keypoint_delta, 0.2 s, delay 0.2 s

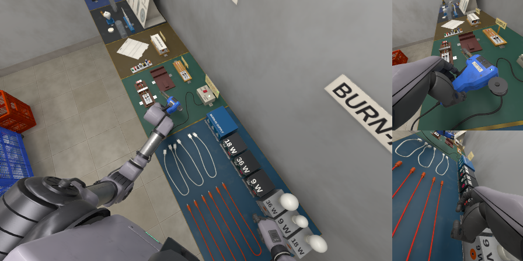R 278 792 -156, 0 100 5, -14 -5 99, 10, tips 15 29 109, 22 64 110, 5 44 74, -11 40 66, -27 38 59. L -173 776 411, 35 93 12, 64 -14 -76, 41, tips 18 -27 124, 25 -95 127, 5 -73 127, -13 -70 122, -33 -72 110. Base. Camera 885, 0 93 36, 100 0 0

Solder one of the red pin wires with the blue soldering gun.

R500500500500500496499500505t500500500i500500500m500500499r500500499l500500500 L578550487415527509443502494t500472489i499509501m500522492r500503499l500500500
